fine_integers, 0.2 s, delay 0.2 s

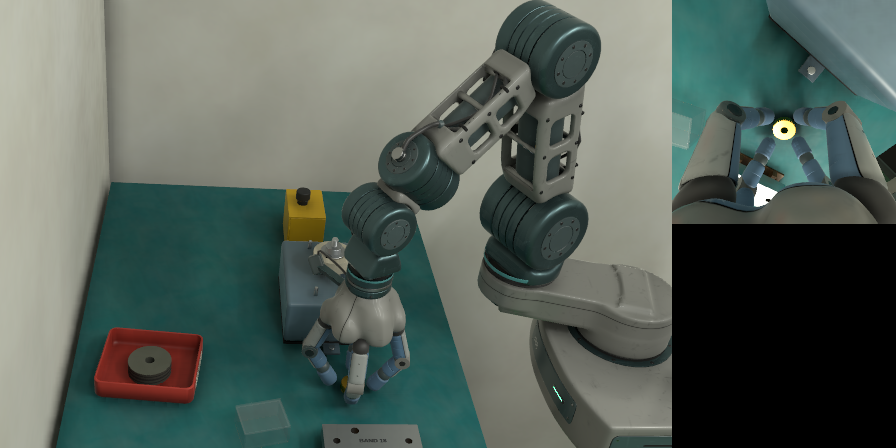R 465 68 26, 0 -1 -100, -99 16 0, 41, tips 0 -31 157, 31 0 157, 0 29 158, -31 0 157. Base. Camera 681 956 870, -15 -82 -55, -99 11 11
46547,6802,2555,20384,-23841,50,4091,0,-3077,15716,3057,0,15727,0,2914,15766,-3083,0,15709,0,0,0

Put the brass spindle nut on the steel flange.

46454,6796,1907,20396,-23865,69,2694,0,-2410,15717,2261,0,15728,0,2193,15769,-2446,0,15710,19,0,3
